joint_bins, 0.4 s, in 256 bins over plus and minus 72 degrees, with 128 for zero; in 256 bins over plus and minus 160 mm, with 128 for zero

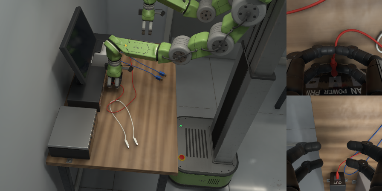R joints 10 -25 62 72 53 -139 -47, 436 -260 126, 0 0 -100, 0 100 0, 42, tips 18 -29 131, 18 29 131, -18 29 130, -18 -29 131. L joints -12 20 25 42 34 -105 -50, 571 88 23, -1 0 -100, 10 100 0, 0, tips 19 7 131, 18 -5 131, -18 -11 129, -18 10 129. Torso joints 795. Base. Camera 419 1145 1086, 0 -69 -73, -100 -7 6

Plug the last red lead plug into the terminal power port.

128 128 128 128 128 128 128 85 128 128 128 128 128 128 128 128 128 128 128 128 129 136 123 122 126 132 126 0 128 128 128 128 128 128 128 128 128 128 128 128 128 128 128 128
